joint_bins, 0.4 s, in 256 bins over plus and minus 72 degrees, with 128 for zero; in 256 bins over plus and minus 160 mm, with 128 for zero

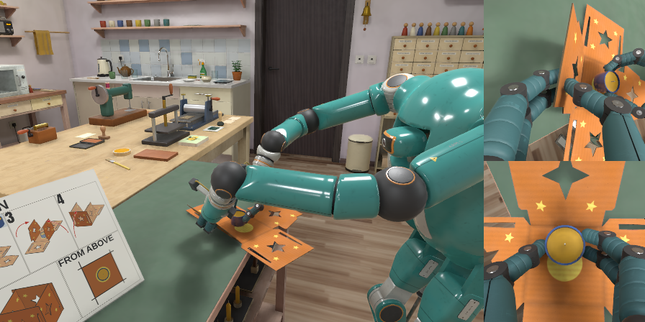R joints 73 40 -60 92 -127 57 -65, 593 -9 853, 46 41 -79, 67 -74 1, 38, tips 0 -28 146, 12 27 146, -12 28 146. L joints 79 40 -49 53 -77 65 -110, 666 97 894, 18 -65 -74, -64 -65 41, 0, tips 0 7 144, 12 -7 147, -12 -5 146. Torso joints 457. Base. Camera 631 859 1319, -5 -94 -33, -100 5 0

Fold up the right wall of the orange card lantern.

128 128 128 128 128 128 128 48 128 128 128 128 128 128 128 128 128 137 120 125 118 124 133 103 0 128 129 129 128 128 128 128 128 128 128 128 128 128
